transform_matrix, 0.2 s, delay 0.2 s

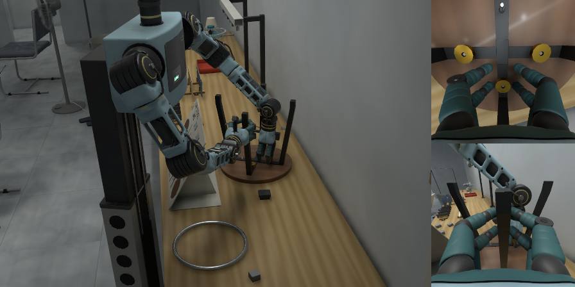R 271 280 251, 15 99 0, 99 -15 0, 12, tips 18 -14 129, 19 15 130, -19 15 129, -19 -14 129. L 329 421 44, -10 2 -100, 14 99 0, 32, tips 19 24 131, 19 -24 131, -19 -25 131, -19 25 131. Base. Camera 531 -1342 1025, -20 87 -46, 98 20 -5
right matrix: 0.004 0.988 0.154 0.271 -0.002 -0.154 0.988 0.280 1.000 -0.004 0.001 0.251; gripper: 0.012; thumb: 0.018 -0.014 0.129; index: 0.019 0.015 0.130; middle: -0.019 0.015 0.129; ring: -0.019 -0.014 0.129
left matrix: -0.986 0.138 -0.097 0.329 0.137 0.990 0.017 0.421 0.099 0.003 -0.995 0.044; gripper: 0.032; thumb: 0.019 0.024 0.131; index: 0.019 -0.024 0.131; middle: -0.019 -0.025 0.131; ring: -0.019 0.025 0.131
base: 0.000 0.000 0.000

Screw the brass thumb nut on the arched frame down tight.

right matrix: 0.001 0.987 0.162 0.272 0.000 -0.162 0.987 0.280 1.000 -0.001 0.000 0.251; gripper: 0.000; thumb: 0.018 0.019 0.110; index: 0.019 -0.034 0.074; middle: -0.019 -0.034 0.075; ring: -0.019 0.034 0.082
left matrix: -0.947 -0.307 -0.096 0.329 -0.306 0.952 -0.028 0.414 0.100 0.003 -0.995 0.044; gripper: 0.033; thumb: 0.019 0.025 0.131; index: 0.019 -0.023 0.131
